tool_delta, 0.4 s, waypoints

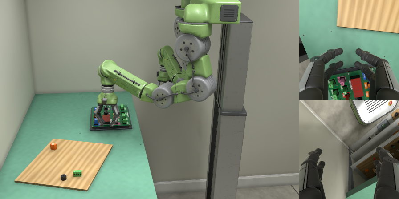R 100 762 2021, 0 100 0, -54 0 -84, 126, tips 18 -74 147, 18 74 147, -18 74 147, -18 -74 147. L -188 729 1541, -2 99 -16, -99 0 10, 30, tips 18 23 147, 18 -23 146, -18 -23 147, -18 22 146. Base. Camera 805, 1 37 93, 100 -2 0

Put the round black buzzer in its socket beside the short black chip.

R500500500 L640539521491511542501t500500500i500500500m500499500r500501500 B500500500
